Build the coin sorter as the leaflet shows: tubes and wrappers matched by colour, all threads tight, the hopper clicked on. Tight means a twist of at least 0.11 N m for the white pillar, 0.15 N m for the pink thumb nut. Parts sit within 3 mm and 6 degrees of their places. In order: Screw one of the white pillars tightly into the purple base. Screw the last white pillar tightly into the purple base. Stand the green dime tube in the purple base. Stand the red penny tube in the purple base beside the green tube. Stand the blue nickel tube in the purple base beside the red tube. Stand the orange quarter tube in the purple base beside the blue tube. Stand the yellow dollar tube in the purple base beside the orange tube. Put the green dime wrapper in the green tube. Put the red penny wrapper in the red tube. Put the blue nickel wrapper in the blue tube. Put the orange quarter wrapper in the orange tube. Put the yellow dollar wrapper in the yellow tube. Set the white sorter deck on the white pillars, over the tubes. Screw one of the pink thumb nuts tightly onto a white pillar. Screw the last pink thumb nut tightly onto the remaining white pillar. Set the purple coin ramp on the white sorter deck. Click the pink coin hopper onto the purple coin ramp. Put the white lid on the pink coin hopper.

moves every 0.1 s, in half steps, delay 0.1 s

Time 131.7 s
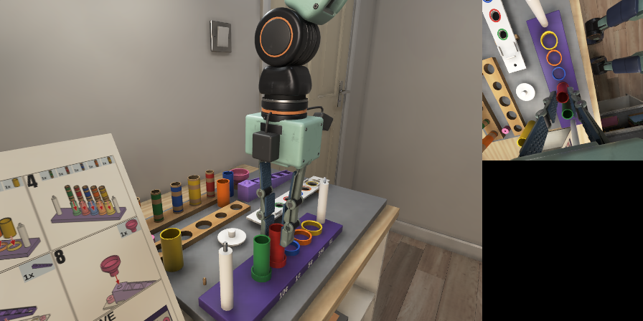C519 R516563345499600501575502434026e565427311

hold
hold
R500496500
R500484500
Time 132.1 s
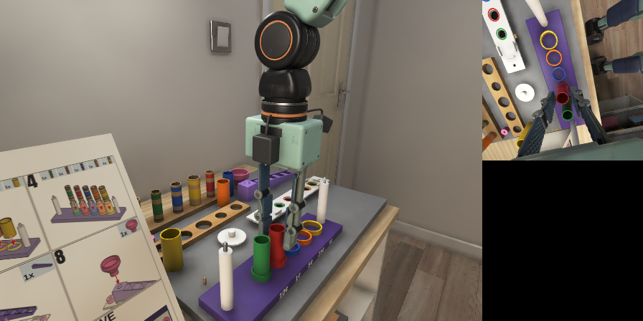C519 R516564345499600501575502434036e565428311

R499468502
R496452514
R491444532498504499500
R481452563498512499500e493504508
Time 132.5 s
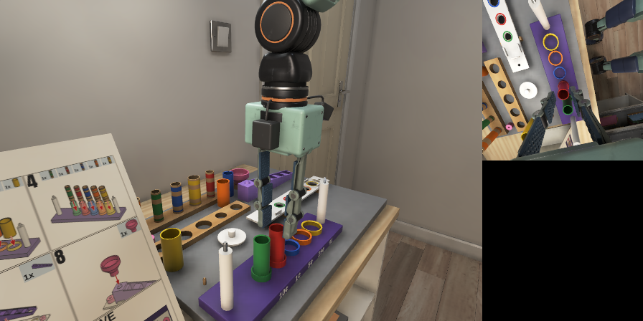C519 R516559345499600501575502433036e569426310

R469466591500518500507
R463482609501520498500
R461490616501522498500
R463500617500524500500
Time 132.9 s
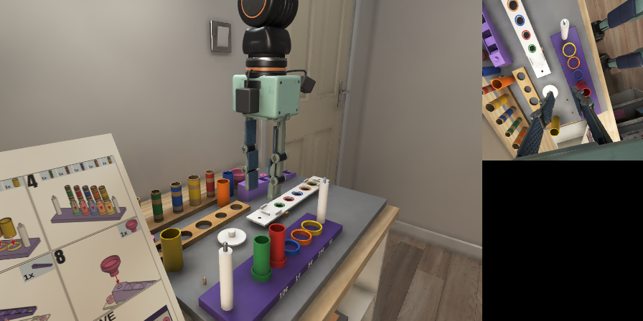C519 R510550363499600501567501425043e564428315

R462506615499524502500
R461512616500524500500
R463516613502522501500
R463518613502524501500
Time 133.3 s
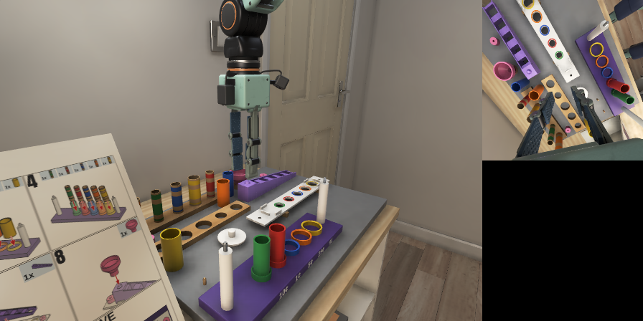C519 R502551389501600500552499415043e551440329

R465520610502524501500
R469524591502520501500
R474522571501516503500
R482518545501512503500
